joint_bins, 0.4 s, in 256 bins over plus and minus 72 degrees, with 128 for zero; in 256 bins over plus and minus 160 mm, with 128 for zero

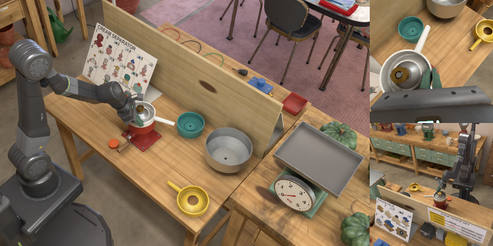R joints 12 23 114 -45 26 -104, 475 -206 176, 31 -38 -87, -76 -64 1, 4. Torso joints 423. Base. Camera -333 -876 1423, 56 31 -76, 55 -84 6

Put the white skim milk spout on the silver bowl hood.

128 128 129 125 128 130 45 128 128 128 128
